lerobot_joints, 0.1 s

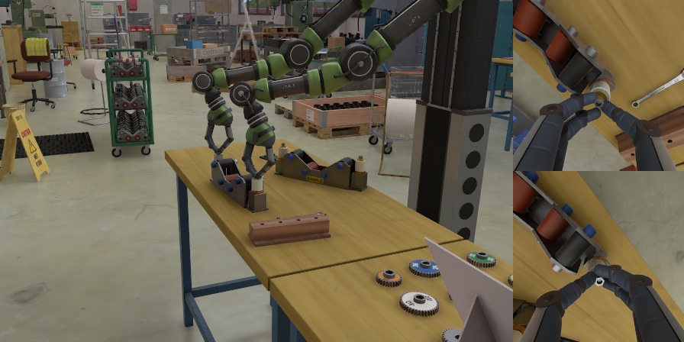R joints 10 42 39 17 -112 27, 646 -292 124, 8 -2 -100, 81 -58 8, 1, tips 0 -11 145, 12 3 144, -12 11 147. L joints -24 43 37 -15 -111 -24, 618 15 124, 9 -5 -99, -68 73 -10, 1, tips 0 12 145, 12 -10 147, -12 -3 144. Torso joints 839. Base. Camera 1148 1384 595, -34 -89 -30, -93 36 0
{"right_j1.pos": 10.0, "right_j2.pos": 41.9, "right_j3.pos": 38.9, "right_j4.pos": 16.9, "right_j5.pos": -111.7, "right_j6.pos": 26.7, "right_grip.pos": 1, "right_thumb_x.pos": 0.0, "right_thumb_y.pos": -10.9, "right_thumb_z.pos": 144.5, "right_index_x.pos": 11.5, "right_index_y.pos": 2.9, "right_index_z.pos": 144.1, "right_middle_x.pos": -11.5, "right_middle_y.pos": 10.9, "right_middle_z.pos": 146.9, "left_j1.pos": -23.7, "left_j2.pos": 42.7, "left_j3.pos": 37.4, "left_j4.pos": -15.4, "left_j5.pos": -110.9, "left_j6.pos": -24.2, "left_grip.pos": 1, "left_thumb_x.pos": 0.0, "left_thumb_y.pos": 11.6, "left_thumb_z.pos": 144.9, "left_index_x.pos": 11.5, "left_index_y.pos": -10.3, "left_index_z.pos": 146.5, "left_middle_x.pos": -11.5, "left_middle_y.pos": -2.9, "left_middle_z.pos": 144.2, "t1.pos": 839.1, "forward.pos": 0.0, "left.pos": 0.0, "turn_left.pos": 0.0}

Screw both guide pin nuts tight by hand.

{"right_j1.pos": 13.6, "right_j2.pos": 35.2, "right_j3.pos": 50.5, "right_j4.pos": 33.7, "right_j5.pos": -103.1, "right_j6.pos": 57.1, "right_grip.pos": 0, "right_thumb_x.pos": 0.0, "right_thumb_y.pos": -3.8, "right_thumb_z.pos": 141.7, "right_index_x.pos": 11.5, "right_index_y.pos": 2.4, "right_index_z.pos": 143.7, "right_middle_x.pos": -11.5, "right_middle_y.pos": 3.6, "right_middle_z.pos": 144.2, "left_j1.pos": -27.2, "left_j2.pos": 36.2, "left_j3.pos": 48.7, "left_j4.pos": -33.0, "left_j5.pos": -102.6, "left_j6.pos": -54.8, "left_grip.pos": 0, "left_thumb_x.pos": 0.0, "left_thumb_y.pos": 3.9, "left_thumb_z.pos": 142.0, "left_index_x.pos": 11.5, "left_index_y.pos": -3.6, "left_index_z.pos": 143.8, "left_middle_x.pos": -11.5, "left_middle_y.pos": -3.4, "left_middle_z.pos": 144.8, "t1.pos": 839.1, "forward.pos": -0.1, "left.pos": 0.0, "turn_left.pos": 0.0}
